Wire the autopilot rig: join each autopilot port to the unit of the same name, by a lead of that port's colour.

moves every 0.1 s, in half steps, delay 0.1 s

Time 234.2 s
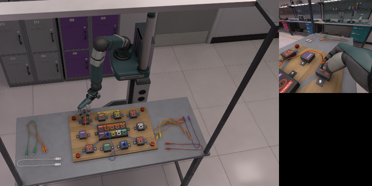C551 R444947547520575437406497467000t516536624i516558624m507545563e467824604

R503502499
R504504500
R504504505
R501504505
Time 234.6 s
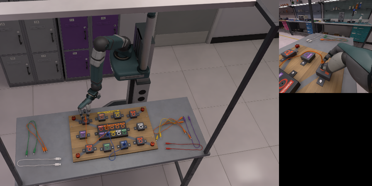C551 R445947547520575437406497466000t516536624i517558625m507545563e467823604

R497504505
R496506500
R498506496
hold
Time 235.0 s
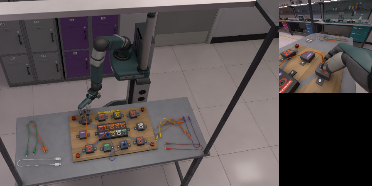C551 R444947548520575437406497467000t516536624i518558625m507545563e467824604

R502506501
hold
R502504501
hold
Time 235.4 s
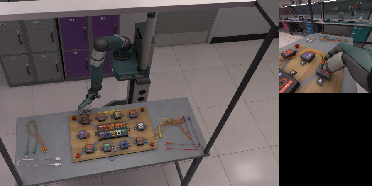C551 R445947548520575437406497467000t516536624i518558625m507545563e467824604

hold
R498502499
R497502498
R499502497
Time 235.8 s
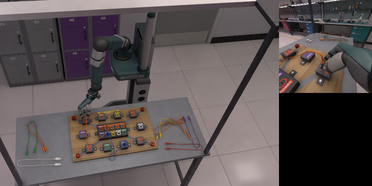C551 R444947548520575437406497467000t516536624i518558625m507545563e467824604

R504502498
R504504500
R502504504
R501504505
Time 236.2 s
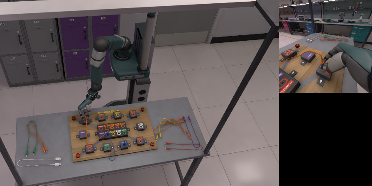C551 R445947547520575437406497466000t516536624i518558625m507545563e467824604

R497504505
R496506500
Rt502514495
R499506497
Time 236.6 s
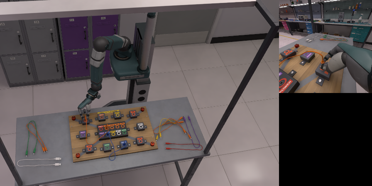C551 R444948548520575437406497467000t516536624i518557625m507545563e467824604

R503506499
hold
hold
hold
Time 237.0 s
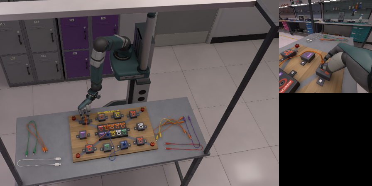C551 R445948547520575437406497466000t517536624i518558625m507545563e467824604

R499504502
R497502501t501515495i501485494
R500502500
R503504499
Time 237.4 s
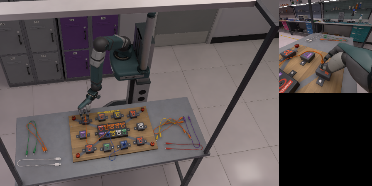C551 R444948547520575437406497467000t516536624i517557625m507545563e467824604

R504504500
R504506505
R501506505
R499506506
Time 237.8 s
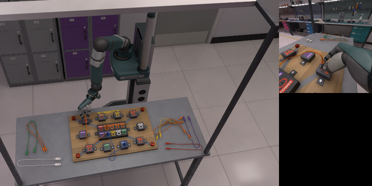C551 R445948548520575437406497466000t516536624i516557625m507545563e467824604

R497506501
R497506498
R501508498
hold
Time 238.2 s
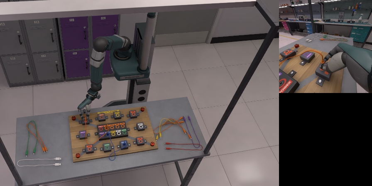C551 R444948547520575437406497467000t517536624i516557625m507545563e466824604

hold
hold
R503508502t501520492i503481492
Rt501521492
R503510502i503480491
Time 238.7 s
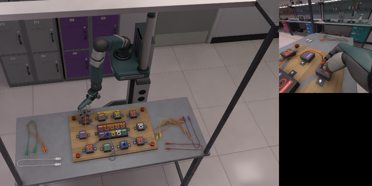C551 R444948547520575437406497467000t517536624i516557625m507545563e467824604

R503512502
hold
hold
hold
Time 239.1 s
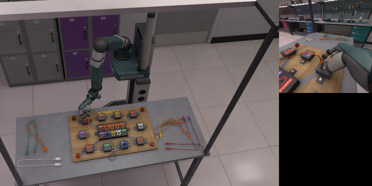C551 R445949548520575437406498466000t518536624i527555625m507545563e466825603

R498498496500500500500t501520492
R498492496t501518493i492484492
R498486496t502516494i492485493
R497484498t504515495i494486494
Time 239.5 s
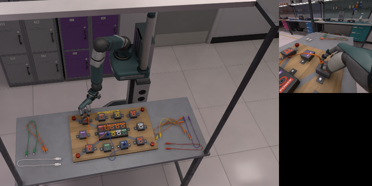C551 R445948548521575438406498466000t516536624i525556625m507545563e467824604

R497482498t507514495i500488495
R496480500i501489496
R492484498t504514495
R489488496500502500500t501513496i501489496
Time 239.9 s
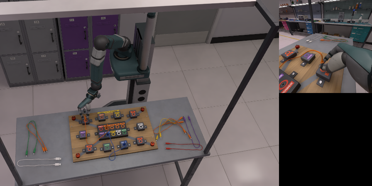C551 R444945548520575437406498467000t519536624i517557625m507545563e468821606

Rt499512496
R497498501
hold
Rt499512496
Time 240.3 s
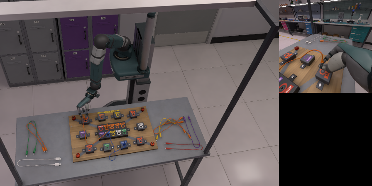C551 R443943547520575437406498467000t520536624i516557625m507545563e468820607

R500500500499500502500t499513496i502488496
R503504502495496509500t499514495i502487495
R509510505487494518500t499514495
R509514505484492523500
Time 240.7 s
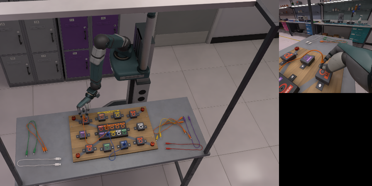C551 R443944547519575436406495466000t519536624i516558625m507545563e467821606

R509514505485492521500
R507512504490496513500
R503508502
R500506500
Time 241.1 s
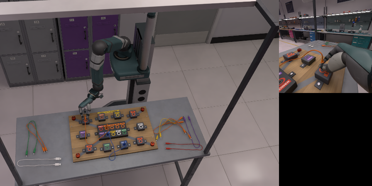C551 R444946548512571430409479463000t519536624i516558625m507545563e465829601

R500504500t498514495
R502504501
hold
R499502502
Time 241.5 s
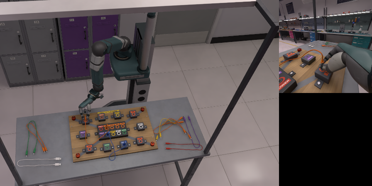C551 R444947548512570430410478463000t518536624i516558625m507545563e465830601

R497502501
R497502498
R498502496
R500502496
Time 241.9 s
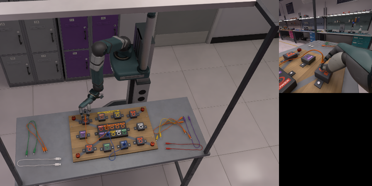C551 R444947548512570430409478463000t518536624i516558625m507545563e465831601

R503504499t497514495i502486494
R503504502
R501504503
hold
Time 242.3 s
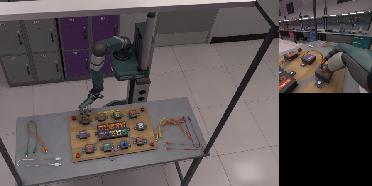C551 R445947548512570430410478463000t517536624i516558625m507545563e465831600

R497506501
R497506498
hold
hold
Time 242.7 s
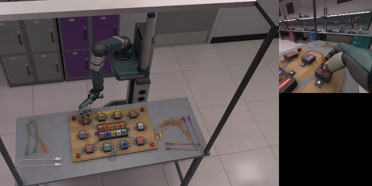C551 R445947548512570430410478463000t517536624i516558625m507545563e465831600

hold
R497504498t497514495i503485495
R497502498
R498502496
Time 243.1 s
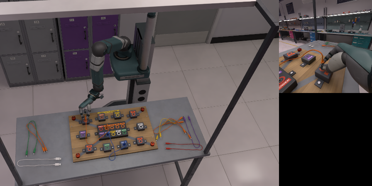C551 R445947548512570430409478463000t517536624i516558625m507545563e465831600

R502504497i502484494
R503504499
R501506503
R497506505
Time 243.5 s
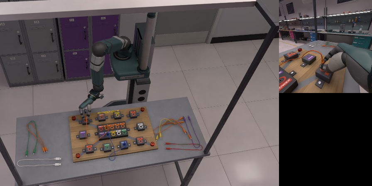C551 R445947547512570430410479463000t516536624i516558625m507545563e465831600

R495506504
R494506499
R496506495
R498506496
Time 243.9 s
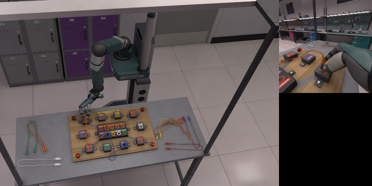C551 R444948548512570430409478463000t516536624i516558625m507545563e464831600

R500506500
R500506500
hold
hold
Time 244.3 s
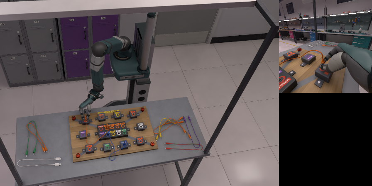C551 R445948548512570430409478463000t517537624i516558625m507545563e465831600

hold
Rt497516493i504482492
Rt497517493i504481492
R498508499
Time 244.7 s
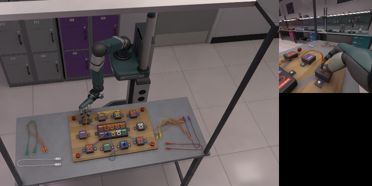C551 R445948548512570430409479463000t516536624i518558625m507545563e465831600

R498508499i500482492
hold
R497508498
hold
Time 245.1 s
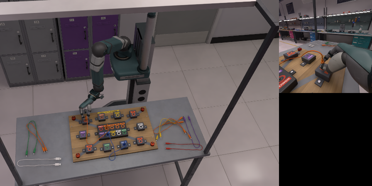C551 R445948548512570430410478463000t516537623i518558625m507545563e465832600

hold
R497510498t499520492i502478490
R497512498t500527488i504472486
R497514498t500528487i503471485
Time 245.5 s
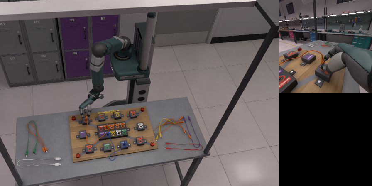C551 R445948548512570430410478463000t516537623i520557625m507545563e464832600

R495514497t500528487
R497518498
R499518502i505471484
Rt502528487i505471485
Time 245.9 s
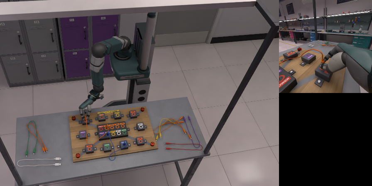C551 R445949548512570429410478463000t517538623i517558625m507545563e464833599

R496512502
hold
R498510499
R498510499
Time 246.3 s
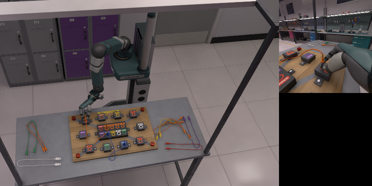C551 R445950548511570429410478464000t518538623i516558625m507545563e464833599

hold
hold
R498504499t500515495i503485494
R498500499t499500500i500499500
R498498499t500498500i499502500
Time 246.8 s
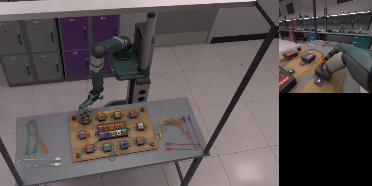C551 R445949548512570429410478463000t518537623i516558625m507545563e464833599

Rt500496500i499504500
hold
hold
hold
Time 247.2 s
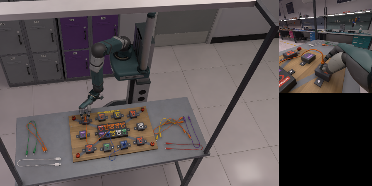C551 R444949548512570430409479463005t518533624i516561625m507545563e464833600

Rt500498500i500501500m500500502
R499498502t499497500i500501500m500500504
R498484515500502500500t498497501i500502500m500497506
R496466527500504500500m499499507
R494440529500504500500m499501504
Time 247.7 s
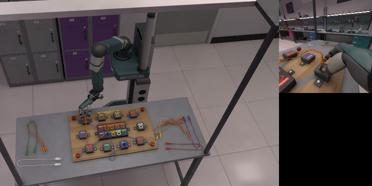C551 R444948549511570430409479464008t517530624i516563625m507544567e464831600

R496420523503502502500t499493500i499506500m500501504
R499412513510496506500i499507500m500500502
R500416504517490510500m500499503
R500438500517490510500t500497500i500503500m500500502
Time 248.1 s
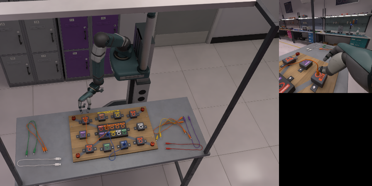C551 R443933554509573432409478464016t515525624i515569625m506544572e468816611

R501462498514492508500
R501484498
hold
hold
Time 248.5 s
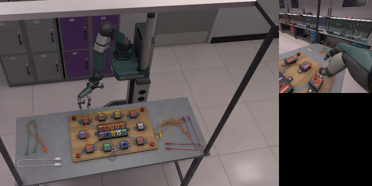C551 R443924554508580440413477457020t515522624i515572625m506544574e474806620

B501500500
B510500497
B524500491
B537500486
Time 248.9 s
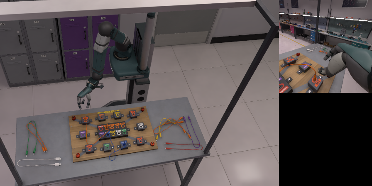C551 R441924554508579440413476457020t515522624i515572625m506544574e473806619

B541499485
B534500487
B519500494
B511500499
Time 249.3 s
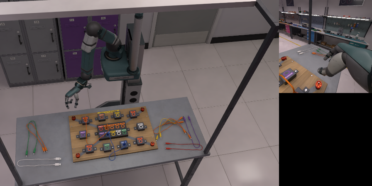C551 R421924553506579440411477460020t515522624i515572625m506544574e456806618

B516500500
B531500501
B545500501
B555500501
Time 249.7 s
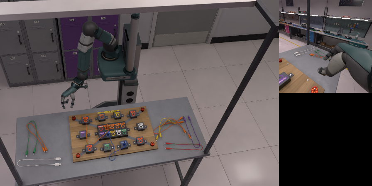C551 R413924552506579440411476460020t515522624i515572625m506544574e448806616

B560500501
B562500501
B560500501
B554500501
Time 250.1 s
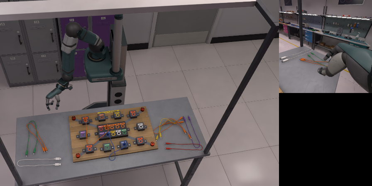C551 R388924546506579440411477460020t515522624i515572625m506544574e424806612

B544500501
B531500500
B516500500
B510500502
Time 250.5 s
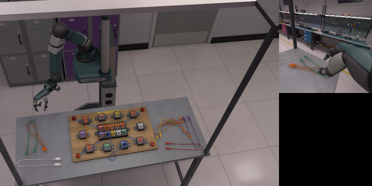C551 R371924543506579440411477460020t515522624i515572625m506544574e406806608

B518500508
B533500514
B541501517
B538501516
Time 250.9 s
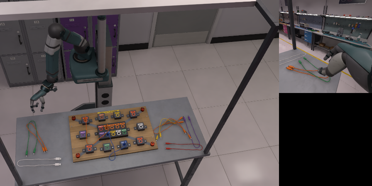C551 R365924539508579440412476458020t515522624i515572625m506544574e399806605

B524500510
hold
hold
hold
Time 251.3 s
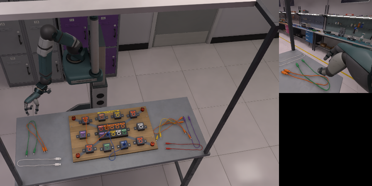C551 R360924535509579440414477456020t515522624i515572625m506544574e389806601

hold
hold
hold
hold
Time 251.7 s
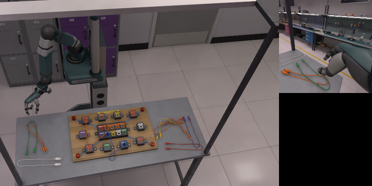C551 R360924535509579440413477456020t515522624i515572625m506544574e390806601

R507502492503496502500
R514506480507490504500
R526510464512484507500
R535512451515478511500
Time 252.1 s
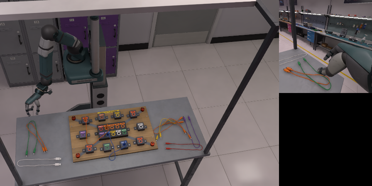C551 R362925533510582443416476451020t515522624i515572625m506544574e391806601

R545516443516472512500
R549516440518470513500
R550516439520470514500
R548516438518470513500
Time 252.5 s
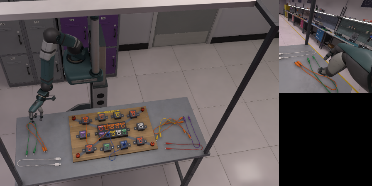C551 R371929521512589456430477433020t515522624i515572625m506544574e394808596

R551518437517470515500
R551518437517470515500
R552518438515470514500
R552518438514470515500
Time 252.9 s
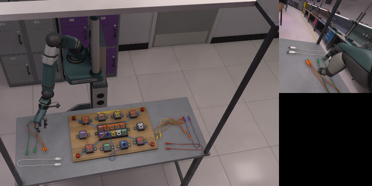C551 R381933509510595471449480416020t515522624i515572625m506544574e399811591

R552518438514470515500
R552518435514470515500
R553518436514470515500
R553518436514470515500
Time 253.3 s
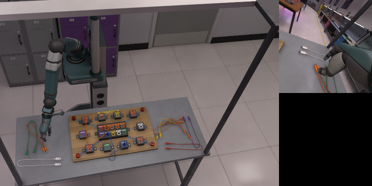C551 R391937496504598483471485406020t515522624i515572625m506544574e404817584

R555520437514470515500
R555520437514470515500
R555524437513468514500
R550530441511470513500
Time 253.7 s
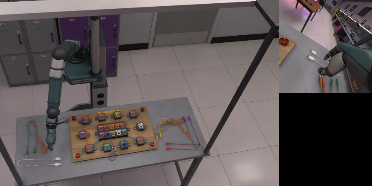C551 R402941483496600494494494400020t515522624i515572625m506544574e409825577

R538548459508480510500
R520560477504488505500
R510554492
R504536498
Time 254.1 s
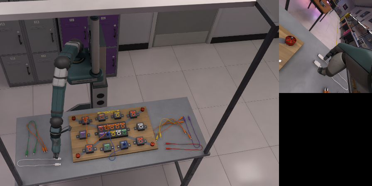C551 R408952476490599499507500400020t515522624i515572625m506544574e412837569

R502516501
hold
hold
R498510492t500501500
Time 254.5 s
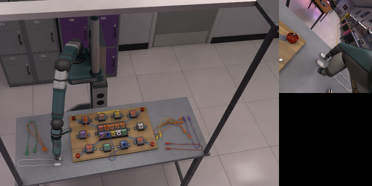C551 R409955476490599499507499400020t515522624i515572625m506544574e412841568

R496518484t500505499i500496499m500500499
R495522488500500500500t500505500i500496500m499500500
R498518496i500496500
R500510500t500503501i500497501m500500501
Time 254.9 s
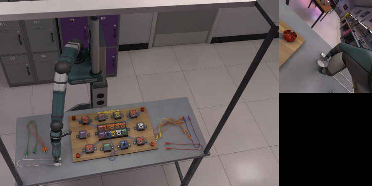C551 R408959473490599499507500400015t515526624i515569625m506544574e412845566

R500506500t500503500i500496500
R500506500t500503499i500496499
R500506500t500501500i500499500
Rt500504499i500496499m500500499
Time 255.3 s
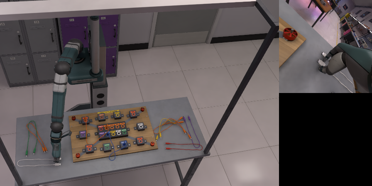C551 R408960473490599498507499400010t515529624i515565625m506543574e412846566

Rt501508498i501492498m500500497
Rt501511497i502489497
Ri501492498m500500497
Rt501509498m500500497
